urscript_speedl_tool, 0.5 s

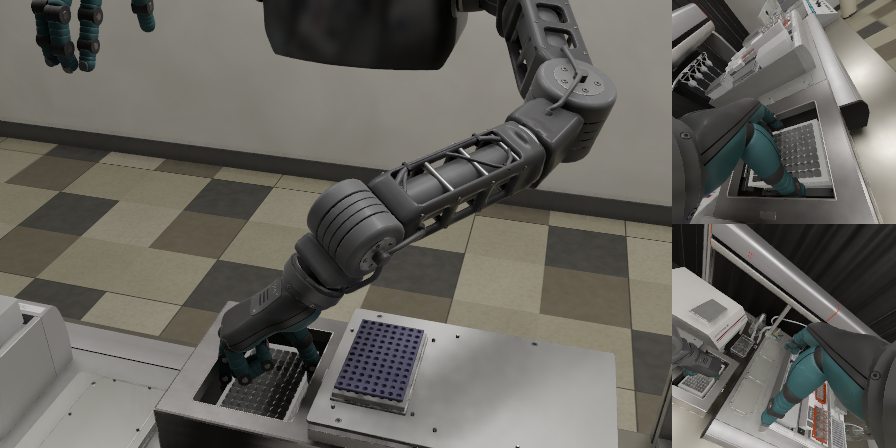R -210 217 694, 0 100 0, -30 0 -95, 96, tips 15 -12 123, 21 106 124, 4 106 125, -13 107 122. L -85 578 614, 3 100 -4, 100 -2 7, 60, tips 15 8 123, 19 -88 128, 6 -45 62, -10 -43 56. Base. Camera 1604, 0 52 85, 100 1 0

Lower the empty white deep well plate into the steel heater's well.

speedl(in_tool([0.000, 0.000, 0.000, 0.00, 0.00, 0.00]), a=5) # right
rq_move(0) # right
set_thumb([0.000, 0.000, 0.000]) # right
set_index([0.000, 0.000, 0.000]) # right
set_middle([0.000, 0.000, 0.000]) # right
set_ring([0.000, 0.000, 0.000]) # right
speedl(in_tool([-0.002, 0.006, 0.000, -0.01, 0.03, -0.33]), a=5) # left
rq_move(130) # left
set_thumb([0.000, 0.006, 0.000]) # left
set_index([0.000, -0.008, 0.000]) # left
set_middle([0.000, 0.000, 0.000]) # left
set_ring([0.000, 0.000, 0.000]) # left
set_base([0.000, 0.000, 0.000])
